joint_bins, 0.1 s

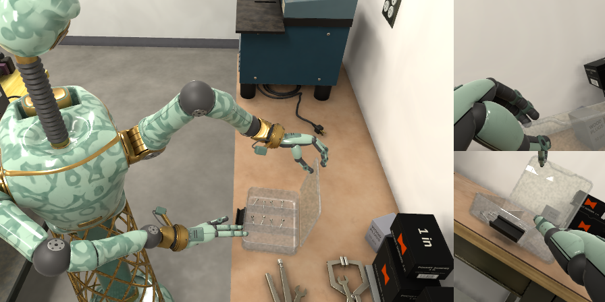R joints 81 -23 63 78 9 21 -69, 263 287 3, -14 49 -86, 46 80 38, 24, tips 47 87 63, 22 118 85, 3 129 86. L joints 147 18 -74 121 -34 56 71, 301 556 185, 61 27 -75, -21 -85 -47, 22, tips 13 -22 105, 18 -56 105, 4 -57 105. Torso joints 713. Camera 781 41 856, -64 35 -68, 47 88 0

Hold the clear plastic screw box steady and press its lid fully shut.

128 128 128 128 128 128 128 76 128 128 128 128 128 128 128 128 128 128 128 128 128 128 128 128 43 128 127 128 128 129 129 128 129 129 128
